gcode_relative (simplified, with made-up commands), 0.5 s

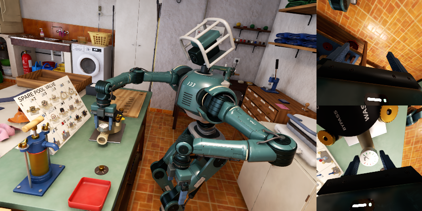R 550 33 934, -1 1 -100, -93 36 1, 59. L 281 403 853, 0 0 -100, 0 100 0, 110. Base. Camera 571 916 1437, -29 -88 -38, -96 27 12

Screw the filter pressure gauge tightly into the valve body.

T1 G91 G1 X0.3 Y-0.2 Z54.4
